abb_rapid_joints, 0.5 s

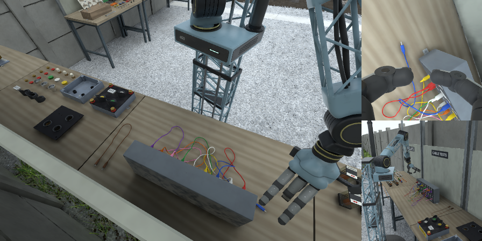R joints -53 53 19 93 125 -34 -58, 433 689 283, 29 11 -95, 94 -24 26, 23, tips 0 -24 158, 30 124 158, 0 22 160, -30 125 157. Torso joints 822. Camera 781 546 855, -43 -45 -78, -70 71 -3
MoveAbsJ [-52.9,52.5,18.9,93.4,125.0,-33.6,-58.0], vmax, fine, tool0;
g_MoveTo 22.6;
Set_thumb [0.0,-23.9,157.8];
Set_index [30.3,124.2,157.5];
Set_middle [0.0,22.0,160.0];
Set_ring [-30.3,124.7,157.0];
Set_torso [822.2];

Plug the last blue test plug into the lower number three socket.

MoveAbsJ [-47.3,69.0,27.5,78.8,128.4,-37.8,-79.8], vmax, fine, tool0;
g_MoveTo 23.1;
Set_thumb [0.0,-24.4,157.5];
Set_index [30.3,124.3,156.6];
Set_middle [0.0,22.1,159.9];
Set_ring [-30.3,124.6,157.1];
